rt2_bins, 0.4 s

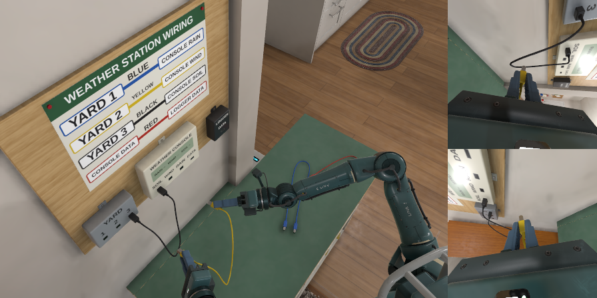R 625 1 328, 72 68 -12, 21 -38 -90, 12. L 587 187 333, 84 -46 -28, 5 -45 89, 12. Base. Camera 257 415 1304, 39 -48 -79, -78 -63 -1

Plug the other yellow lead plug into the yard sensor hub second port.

0 138 160 187 174 153 112 255 158 171 182 72 124 123 255 128 128 128
